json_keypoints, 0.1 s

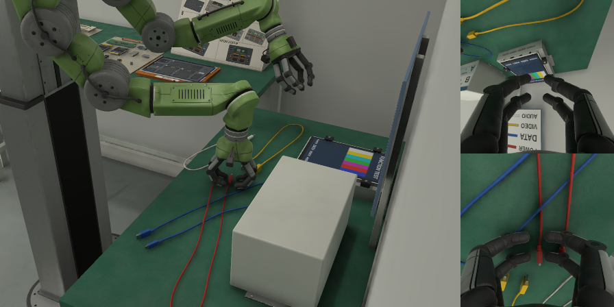R 459 12 5, -5 -1 -100, -96 -28 5, 20, tips 18 -18 130, 18 18 131, -18 18 131, -18 -18 131. L 544 305 191, 62 -25 -74, 38 93 0, 20, tips 18 18 147, 18 -18 147, -18 -18 147, -18 18 147. Base. Camera 859 -959 769, -32 78 -54, 91 40 3
{"right": {"points": [465.3, 14.0, 124.9, 478.3, 18.0, 4.0, 439.7, 6.7, 6.2], "thumb": [18.4, -18.1, 130.5], "index": [18.4, 18.2, 130.7], "middle": [-18.4, 18.2, 130.7], "ring": [-18.4, -18.2, 130.7]}, "left": {"points": [469.9, 335.1, 279.9, 551.9, 322.9, 190.9, 536.9, 286.2, 190.9], "thumb": [18.4, 17.9, 146.7], "index": [18.4, -17.8, 146.7], "middle": [-18.4, -18.0, 146.5], "ring": [-18.4, 18.1, 146.5]}, "base": [0.0, 0.0, 0.000]}

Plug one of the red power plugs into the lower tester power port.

{"right": {"points": [465.2, 13.9, 118.2, 478.6, 18.0, -2.6, 440.1, 6.8, -0.6], "thumb": [18.4, -18.6, 130.6], "index": [18.4, 18.5, 130.5], "middle": [-18.4, 18.6, 130.4], "ring": [-18.4, -18.6, 130.4]}, "left": {"points": [469.7, 335.1, 280.0, 551.7, 323.0, 191.0, 536.6, 286.3, 191.0], "thumb": [18.4, 17.9, 147.0], "index": [18.4, -17.6, 146.6], "middle": [-18.4, -17.6, 146.6], "ring": [-18.4, 17.7, 146.6]}, "base": [0.1, 0.0, 0.000]}
